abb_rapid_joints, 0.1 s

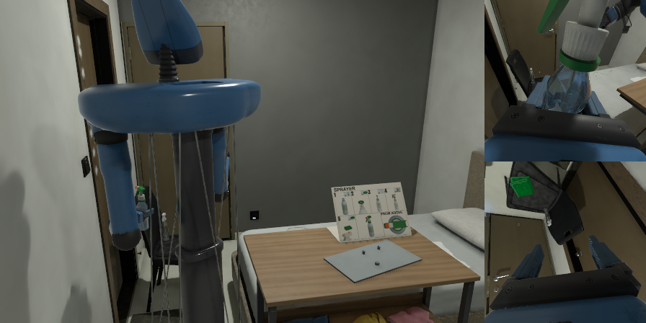R joints 40 7 110 38 -90 -38, 522 -413 1109, 68 23 -70, -18 97 14, 88. L joints -11 -22 105 85 -45 83, 409 -10 1048, 54 -83 -14, -84 -54 -8, 56. Torso joints 843. Base. Camera -1161 597 1735, 76 -59 -27, -62 -78 -2
T_ROB_R: MoveAbsJ [40.5,7.4,109.9,37.9,-89.7,-37.9], vmax, fine, tool0;
T_ROB_R: g_MoveTo 87.8;
T_ROB_L: MoveAbsJ [-11.2,-21.6,104.5,85.5,-45.1,83.3], vmax, fine, tool0;
T_ROB_L: g_MoveTo 56.5;
Set_torso [842.7];
Set_base [0.0,0.0,0.0];

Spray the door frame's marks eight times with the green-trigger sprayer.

T_ROB_R: MoveAbsJ [44.1,2.8,109.5,31.9,-87.6,-39.0], vmax, fine, tool0;
T_ROB_L: MoveAbsJ [-11.3,-20.8,94.1,92.9,-46.9,72.7], vmax, fine, tool0;
T_ROB_L: g_MoveTo 45.7;
Set_base [0.1,0.0,0.0];
